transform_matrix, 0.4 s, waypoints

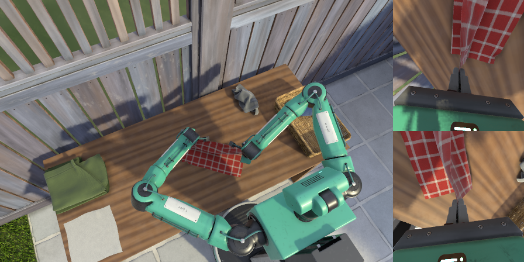R 434 -34 937, 23 -16 -96, 74 -62 28, 2. L 645 213 927, 33 -5 -94, -74 61 -29, 2. Base. Camera 75 438 2326, 39 -19 -90, -43 -90 1
right matrix: 0.635 0.736 0.235 0.434 0.772 -0.617 -0.156 -0.034 0.030 0.280 -0.959 0.937; gripper: 0.002
left matrix: -0.588 -0.739 0.328 0.645 -0.792 0.609 -0.047 0.213 -0.165 -0.288 -0.943 0.927; gripper: 0.002
base: 0.000 0.000 0.000

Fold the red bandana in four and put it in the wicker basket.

right matrix: 0.634 0.711 0.304 0.410 0.773 -0.596 -0.219 -0.017 0.025 0.374 -0.927 0.911; gripper: 0.000
left matrix: -0.577 -0.716 0.393 0.622 -0.802 0.587 -0.109 0.230 -0.153 -0.378 -0.913 0.904; gripper: 0.000
